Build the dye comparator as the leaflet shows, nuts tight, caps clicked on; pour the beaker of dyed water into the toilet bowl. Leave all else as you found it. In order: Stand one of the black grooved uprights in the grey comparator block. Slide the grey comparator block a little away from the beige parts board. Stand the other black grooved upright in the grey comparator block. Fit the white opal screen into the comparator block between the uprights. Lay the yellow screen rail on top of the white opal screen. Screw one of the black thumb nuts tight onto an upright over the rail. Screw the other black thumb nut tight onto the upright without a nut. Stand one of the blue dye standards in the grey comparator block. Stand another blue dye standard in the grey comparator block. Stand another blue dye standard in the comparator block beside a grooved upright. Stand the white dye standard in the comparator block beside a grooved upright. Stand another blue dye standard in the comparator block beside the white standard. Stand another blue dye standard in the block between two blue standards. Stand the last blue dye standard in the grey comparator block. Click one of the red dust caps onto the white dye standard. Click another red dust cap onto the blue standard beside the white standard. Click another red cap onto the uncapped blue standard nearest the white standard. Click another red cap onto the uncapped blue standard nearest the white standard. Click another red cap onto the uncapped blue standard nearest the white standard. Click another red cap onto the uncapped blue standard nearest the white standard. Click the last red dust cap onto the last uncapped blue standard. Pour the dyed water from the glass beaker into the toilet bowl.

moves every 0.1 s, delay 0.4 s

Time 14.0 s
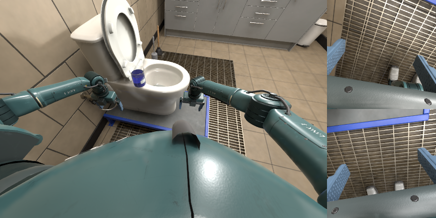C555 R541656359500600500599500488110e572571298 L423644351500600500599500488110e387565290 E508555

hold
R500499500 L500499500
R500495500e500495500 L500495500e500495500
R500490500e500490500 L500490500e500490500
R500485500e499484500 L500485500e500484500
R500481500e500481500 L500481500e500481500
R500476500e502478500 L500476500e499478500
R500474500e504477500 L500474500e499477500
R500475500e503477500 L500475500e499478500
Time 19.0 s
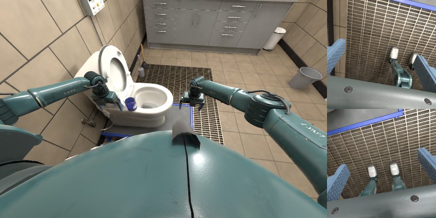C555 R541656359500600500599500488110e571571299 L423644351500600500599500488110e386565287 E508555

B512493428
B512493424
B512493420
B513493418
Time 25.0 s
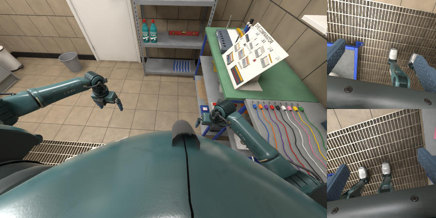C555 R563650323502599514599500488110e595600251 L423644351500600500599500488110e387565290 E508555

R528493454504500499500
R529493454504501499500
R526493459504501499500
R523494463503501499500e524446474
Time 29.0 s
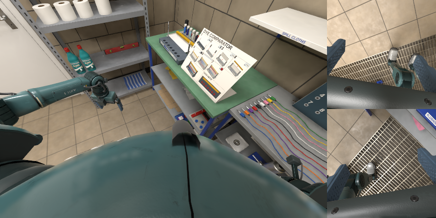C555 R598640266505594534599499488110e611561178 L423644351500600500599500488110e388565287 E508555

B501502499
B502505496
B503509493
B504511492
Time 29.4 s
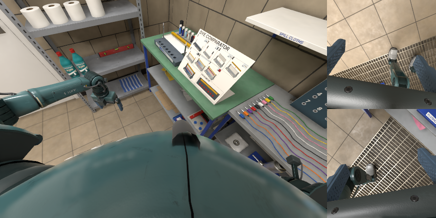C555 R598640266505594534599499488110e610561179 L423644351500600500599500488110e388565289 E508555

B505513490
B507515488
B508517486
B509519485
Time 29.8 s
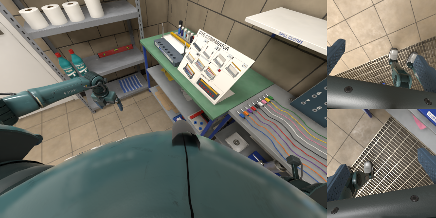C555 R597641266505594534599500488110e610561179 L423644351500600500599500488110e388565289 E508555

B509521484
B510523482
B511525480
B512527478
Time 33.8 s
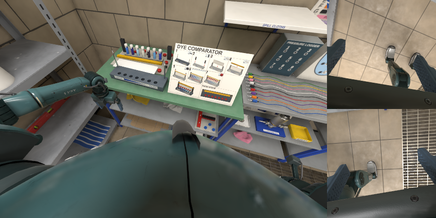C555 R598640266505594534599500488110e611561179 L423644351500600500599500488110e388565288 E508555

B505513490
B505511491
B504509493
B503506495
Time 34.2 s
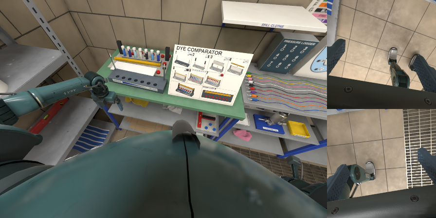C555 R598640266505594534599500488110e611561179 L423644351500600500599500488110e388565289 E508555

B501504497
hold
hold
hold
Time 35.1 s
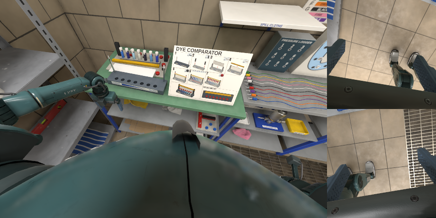C555 R597641266505594534599500488110e610561179 L423644351500600500599500488110e387565290 E508555

E529441
hold
hold
hold
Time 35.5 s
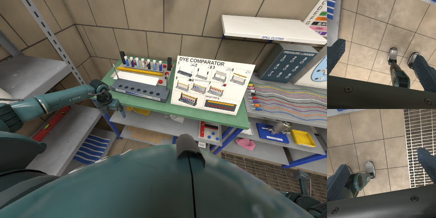C550 R599642260506594533599500483110e607562173 L429646353500600500599500484110e390567293 E510550

hold
hold
hold
hold
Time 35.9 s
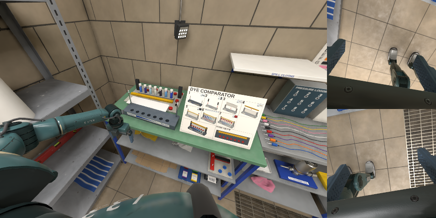C540 R601645250509594533597500475110e602566162 L439649356500600500597500475110e396570300 E515540

R500499500 L489487491500495500500
L478474483500490500500
L470465477499487500500
R500499500 L470464475499487500500
L469464475499487500500
L469463476499486500500
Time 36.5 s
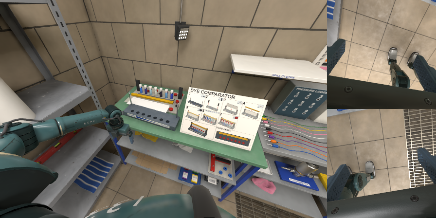C540 R601645249509594533597500475110e602566162 L438648355500600500597500477110e394569299 E515540

L469463475498486500500
L469463475499486500500
L469463475499486500500
L469463476499486500500
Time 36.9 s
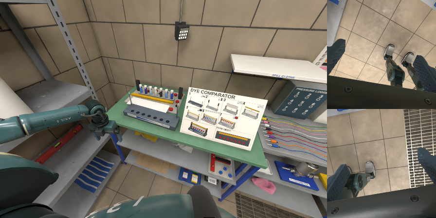C540 R601645250509594533597500475110e602565162 L426633346500600500600500495110e381558289 E515540

L469463476499487500500
L469463476499487500500
L469463476499486499500
L469464476499486499500
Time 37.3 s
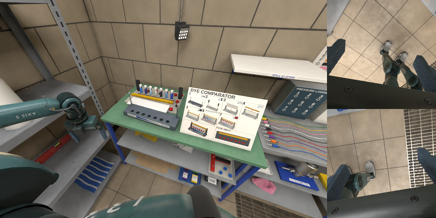C540 R601645250509594533597500475110e602565162 L414619336500600499599500513110e373543275 E515540

L469464475499487500500e501479460
L469464476499487500500e503483462
L471465477499487500500
L474469480498489500500
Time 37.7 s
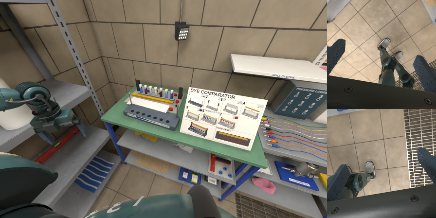C540 R601645250509594533597500475110e602565162 L402603326500600499595500532110e370529259 E515540

L484481487499493500500
hold
hold
hold
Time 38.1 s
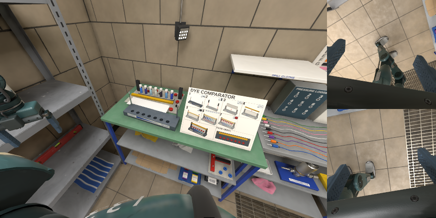C540 R601645250509594533597500475110e602565162 L388586315502600498585500552110e371521244 E515540

hold
hold
B502502496
B507506486
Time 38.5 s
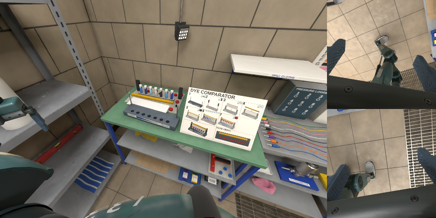C540 R601645250509594533597500475110e602565162 L384581312502600498582500557110e372518239 E515540

B515513471
R500500501500501500500 B524520456
B532526443
B537529433
B540531427
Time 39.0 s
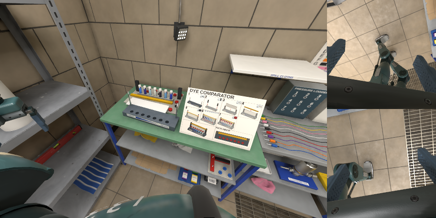C540 R601645250509594533597500475110e602566162 L383581312502600498582500557110e372518240 E515540

B541532425
B540531427
B537529432
B533526440
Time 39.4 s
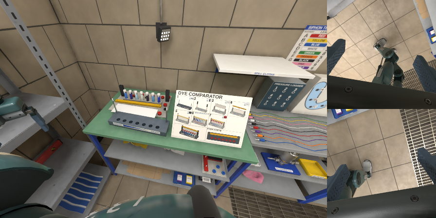C540 R601645250509594533597500474110e602566162 L384582312502600497582500557110e372518239 E515540

B526521452
B518514467
B509507482
B502504492
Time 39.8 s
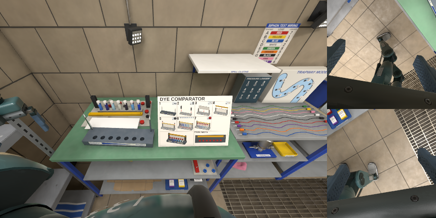C540 R601645250509594533597500474110e602566161 L384582312502600497582500557110e373518239 E515540

B499506489
B500513479
B501520466
B502526457
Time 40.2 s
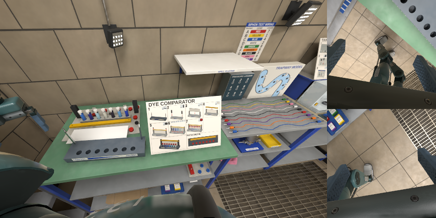C540 R601645249509594533597500474110e602566161 L384582311502600497582500557110e372518239 E515540

B503530449
B503534443
B503536438
B503537437
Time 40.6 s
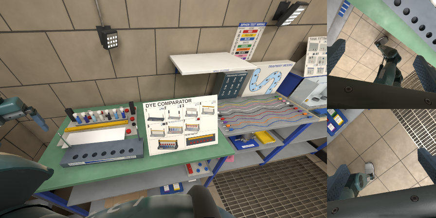C540 R601645250509594533597500474110e601566162 L383581312502600497582500557110e372518239 E515540

B503536439
B503534441
B503531446
B502527453
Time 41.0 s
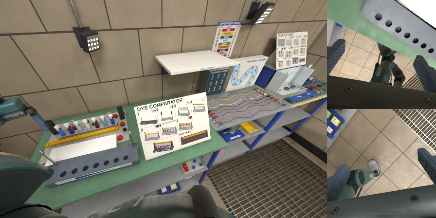C540 R601645250509594533597500474110e601566162 L384582312502600497582500557110e372518239 E515540

B501522463
B501516473
B501509484
hold
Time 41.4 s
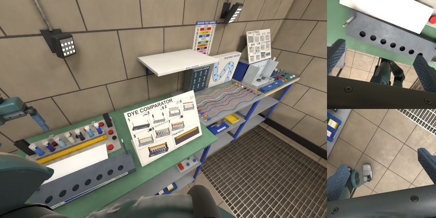C540 R601645250509594533597500474110e602566162 L384582312502600497582500557110e372518239 E515540

L501499500
hold
hold
hold
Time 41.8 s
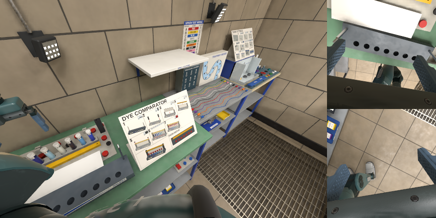C540 R601645250509594533597500474110e602566162 L384582312502600497582500557110e373518239 E515540

hold
hold
L501519504501491501460
L502538509502481502460
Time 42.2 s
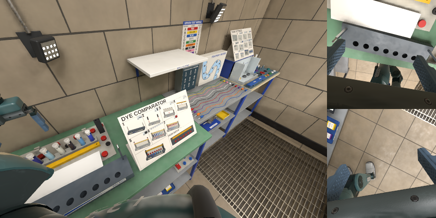C540 R601645250509594533597500474110e601566162 L384581312502600497582500557110e372518239 E515540

L504550515503475503460
L504551521503471504460
L506548528503469504460
L507543535503468504466
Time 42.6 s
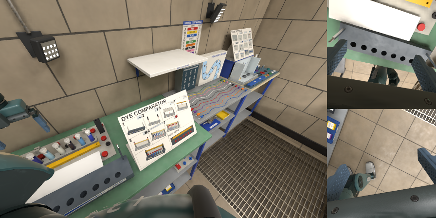C540 R601645250509594533597500474110e601566162 L384587313501600498577500564100e372519240 E515540

L508537542502468505500
L508530547502468506500
L509522551502470506500
L510515554501471505500
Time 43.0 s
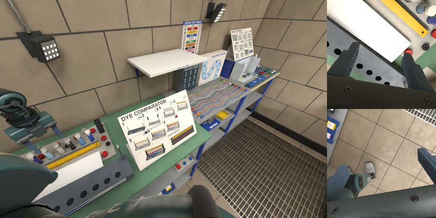C540 R601645250509594533597500474110e601566162 L386607323496600501544500590064e370523252 E515540

L510509557500472505500
L510506558500473505500e531537552
L510505557500474505500
L510504555500475505500
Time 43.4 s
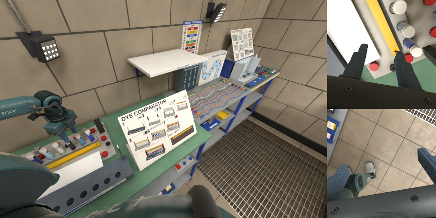C540 R601645250509594533597500474110e602566162 L389619342489599500501500600044e372540272 E515540

L510504549499477504500
L508504542500480504500
L505502525500488503500
L502500510500495501500
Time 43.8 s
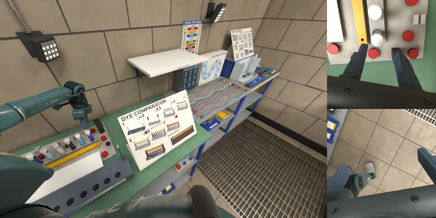C540 R601645250509594533597500474110e602566162 L393622365485599493463501593044e384556293 E515540

hold
L499499500501500500500
hold
hold
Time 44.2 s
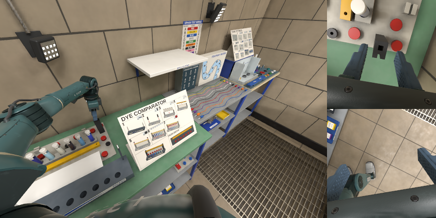C540 R601645250509594533597500474110e601566162 L396624379483598487442501582044e403561311 E515540

L501509501500497500500
L503519501500494500500
L504523501500495500500
L502521501500497500500
